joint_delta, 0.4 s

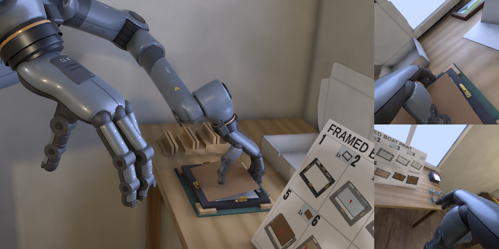R joints 38 92 -22 113 -101 70 -145, 528 -275 341, 0 0 -100, 100 0 0, 96, tips 17 -13 122, 29 106 123, 6 107 125, -18 107 121. L joints 25 69 -53 106 34 -66 88, 547 352 43, -13 -9 -99, -81 -57 15, 66, tips 17 -4 123, 27 -89 124, 6 -85 124, -16 -85 121. Torso joints 748. Base. Camera 789 -700 587, -32 88 -35, 93 36 5

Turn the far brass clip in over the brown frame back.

R499501500500501499500500t500500500 L510494502479509505485498t500498500i500501500m500498500r500498500 B500500500
